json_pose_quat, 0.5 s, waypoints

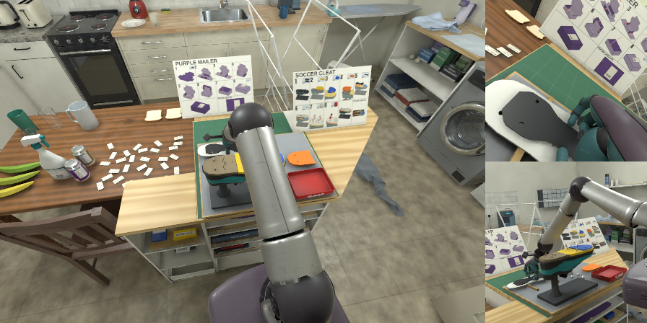R 755 -31 26, 4 2 -100, 99 -14 4, 22, tips 17 22 107, 17 71 108, 6 45 62, -10 43 56, -22 42 50. Base. Camera 18 129 796, 62 -20 -76, -31 -95 0
{"arm": {"position": [0.755, -0.031, 0.026], "rotation": [0.006, 0.754, 0.657, 0.023], "gripper": 0.022, "thumb": [0.017, 0.022, 0.107], "index": [0.017, 0.071, 0.108], "middle": [0.006, 0.045, 0.062], "ring": [-0.010, 0.043, 0.056], "little": [-0.022, 0.042, 0.050]}, "base": [0.000, 0.000, 0.000]}

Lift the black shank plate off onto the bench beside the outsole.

{"arm": {"position": [0.755, -0.031, 0.027], "gripper": 0.030, "thumb": [0.015, 0.015, 0.107], "index": [0.016, 0.079, 0.107], "middle": [0.006, 0.044, 0.065], "ring": [-0.010, 0.042, 0.058], "little": [-0.022, 0.041, 0.051]}}
